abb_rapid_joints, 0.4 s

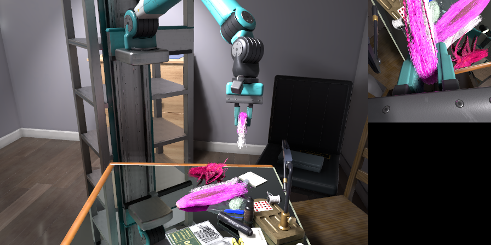R joints -6 58 81 11 33 44, 802 -88 265, 14 -15 -98, -71 -71 0, 19. Torso joints 857. Camera 1363 -652 547, -78 52 -34, 55 83 -1
MoveAbsJ [-5.6,58.2,81.1,10.9,32.7,44.2], vmax, fine, tool0;
g_MoveTo 18.6;
Set_torso [856.8];

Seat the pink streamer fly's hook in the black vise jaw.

MoveAbsJ [-15.3,63.1,68.4,13.8,41.8,50.5], vmax, fine, tool0;
g_MoveTo 0.4;
